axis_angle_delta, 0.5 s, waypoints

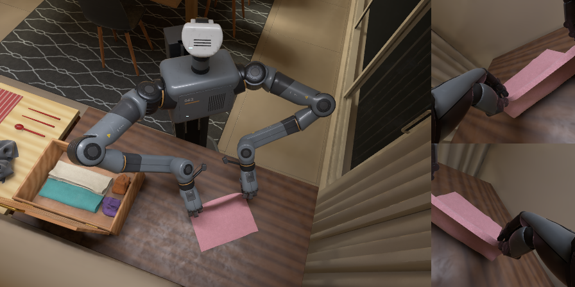R 463 -134 914, 11 0 -99, 99 3 11, 0, tips 16 44 121, 24 58 125, 6 56 125, -13 51 121. L 459 92 914, 11 -1 -99, -99 4 -11, 0, tips 18 -44 121, 25 -61 125, 6 -58 124, -13 -53 121. Base. Camera 721 -223 2074, -41 21 -89, 31 95 8

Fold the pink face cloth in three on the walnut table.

right position: -4.9 0.0 -3.1; rotation: -0.03 1.00 0.00 10.4; thumb: 0.5 2.4 -1.2; index: -0.2 -2.0 -0.9; middle: 0.0 -1.0 -0.5; ring: 0.0 0.0 0.0
left position: -4.9 0.1 -3.1; rotation: 0.04 1.00 0.01 10.3; thumb: 0.2 -2.2 -1.1; index: -0.2 2.0 -0.8; middle: 0.0 0.7 -0.3; ring: 0.0 0.0 0.0
base: 0.0 0.0 0.0
